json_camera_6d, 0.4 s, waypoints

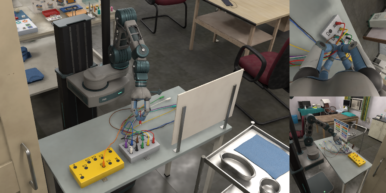R -21 110 1775, -1 100 3, -77 1 -64, 5, tips 0 -13 156, 10 0 155, 0 11 155, -14 0 156. Base. Camera 1289, 5 -80 -60
{"arm": {"position": [-0.021, 0.110, 1.775], "rotation": [0.637, 0.029, -0.770, -0.771, 0.010, -0.637], "gripper": 0.005, "thumb": [0.000, -0.013, 0.156], "index": [0.010, 0.000, 0.155], "middle": [0.000, 0.011, 0.155], "ring": [-0.014, 0.000, 0.156]}, "base": [0.000, 0.000, 0.000]}

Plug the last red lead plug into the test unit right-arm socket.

{"arm": {"position": [-0.074, 0.118, 1.715], "rotation": [0.401, 0.358, -0.843, -0.916, 0.142, -0.375], "gripper": 0.000, "thumb": [0.000, 0.001, 0.148], "index": [-0.011, 0.000, 0.141], "middle": [0.000, -0.011, 0.141], "ring": [0.009, 0.000, 0.141]}, "base": [0.000, 0.000, 0.000]}
